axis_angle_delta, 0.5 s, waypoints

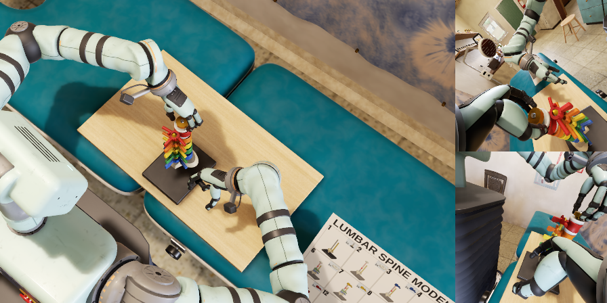R 330 -125 916, -45 9 -89, 17 98 1, 34, tips 12 7 104, 13 71 105, 5 36 62. L 420 3 1014, 0 1 -100, -17 99 1, 33, tips 15 -16 105, 20 -62 105, 5 -61 105. Camera -39 -423 2339, 33 21 -92, 62 -78 4

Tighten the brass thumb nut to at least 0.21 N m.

right position: 0.0 0.0 0.0; rotation: -0.80 0.60 -0.07 0.3; gripper: 3.4; thumb: 0.0 0.0 0.0; middle: 0.0 0.0 0.0
left position: 0.0 0.0 0.0; rotation: 0.00 0.00 1.00 62.8; gripper: 3.3; thumb: -0.2 -0.2 0.0; middle: 0.0 0.0 0.0
